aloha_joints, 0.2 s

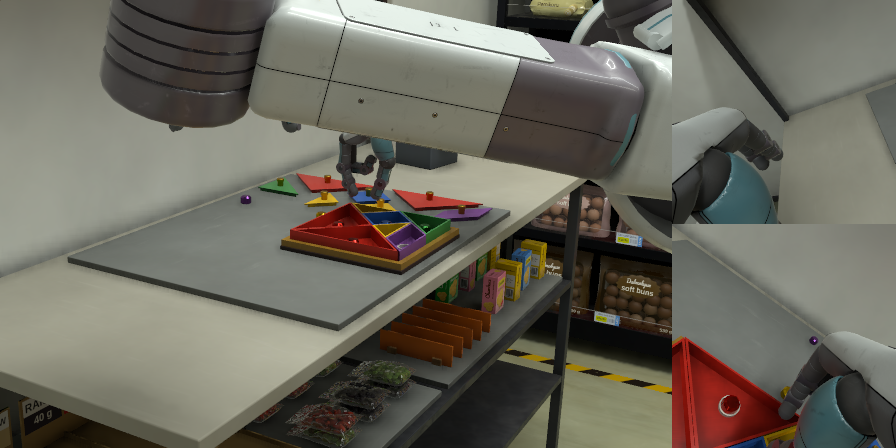R joints -21 64 51 124 57 -69 33, 501 -609 95, 0 0 -100, 95 -32 0, 12, tips 21 35 153, 23 82 154, 8 54 93. L joints 128 27 -79 122 70 -101 91, 596 -63 326, 0 0 -100, -100 0 0, 119, tips 22 14 152, 30 -130 154, 6 -130 154. Torso joints 444. Camera 280 1070 549, 15 -94 -30, -99 -17 2
[2.232, 0.467, -1.385, 2.130, 1.218, -1.755, 1.593, 1.00, 0.022, 0.014, 0.152, 0.030, -0.130, 0.154, 0.006, -0.130, 0.154, -0.359, 1.123, 0.896, 2.159, 0.987, -1.201, 0.579, 0.10, 0.021, 0.035, 0.153, 0.023, 0.082, 0.154, 0.008, 0.054, 0.093, 0.444]

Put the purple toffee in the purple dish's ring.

[2.231, 0.468, -1.385, 2.131, 1.217, -1.754, 1.593, 1.00, 0.022, 0.014, 0.152, 0.030, -0.130, 0.154, 0.006, -0.130, 0.154, -0.311, 1.248, 0.813, 2.008, 1.048, -1.110, 0.542, 0.10, 0.021, 0.035, 0.153, 0.023, 0.081, 0.154, 0.008, 0.054, 0.093, 0.445]
